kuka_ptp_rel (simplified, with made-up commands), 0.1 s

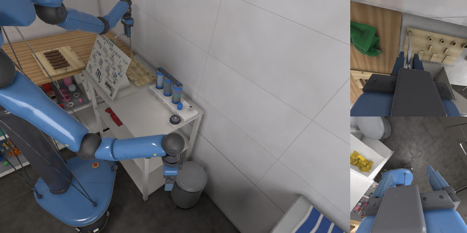R joints 9 30 85 0 -115 -9, 592 -299 157, 0 0 -100, 0 -100 0, 94. L joints 70 54 50 0 -105 -33, 299 810 215, 0 0 -100, 59 -80 0, 25. Torso joints 731. Base. Camera 523 -698 931, 10 69 -72, 99 -4 11

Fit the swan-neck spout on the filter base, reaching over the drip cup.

L: PTP_REL {A1 0.00, A2 0.07, A3 -0.29, A4 0.00, A5 0.21, A6 0.00}
L: GRIP(0.3)
